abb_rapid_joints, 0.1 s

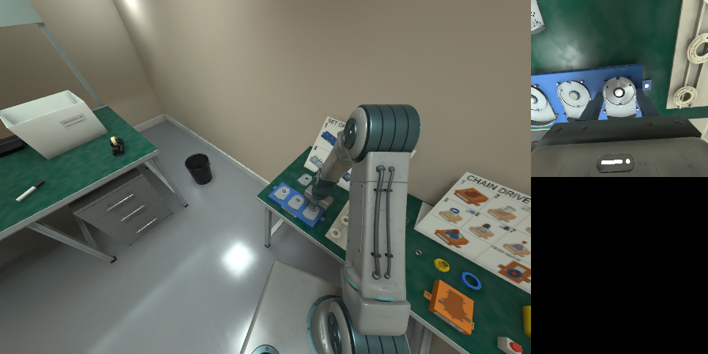R joints -21 40 -3 119 7 21 31, 472 139 41, -1 0 -100, -31 -95 0, 60. Torso joints 541. Base. Camera -5 180 768, 60 25 -76, 39 -92 0
MoveAbsJ [-21.4,40.2,-3.4,118.8,6.7,21.5,30.6], vmax, fine, tool0;
g_MoveTo 60.3;
Set_torso [540.7];
Set_base [0.0,0.0,0.0];

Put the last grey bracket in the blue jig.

MoveAbsJ [-21.3,40.9,-3.3,118.6,6.8,20.9,30.5], vmax, fine, tool0;
g_MoveTo 55.4;
Set_base [-0.1,0.0,0.0];
